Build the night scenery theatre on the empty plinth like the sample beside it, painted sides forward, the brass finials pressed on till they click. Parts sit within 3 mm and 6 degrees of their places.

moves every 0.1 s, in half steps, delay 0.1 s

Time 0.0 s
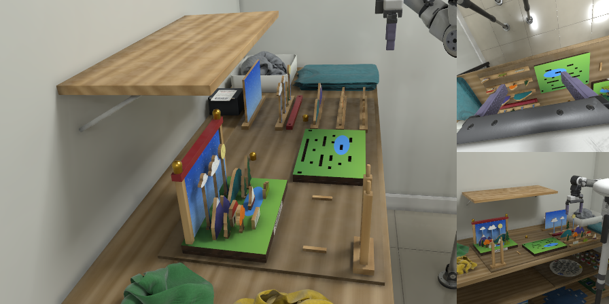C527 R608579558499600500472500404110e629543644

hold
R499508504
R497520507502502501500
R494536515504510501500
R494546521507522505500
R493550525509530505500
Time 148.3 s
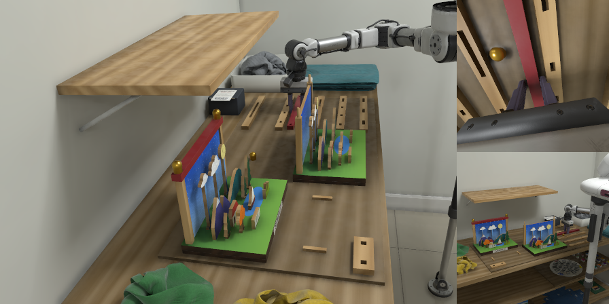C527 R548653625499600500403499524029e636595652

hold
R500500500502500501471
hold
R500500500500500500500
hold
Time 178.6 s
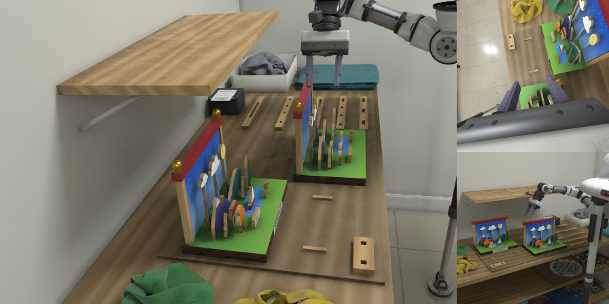C527 R550585499485585449403498526054e586555614

done
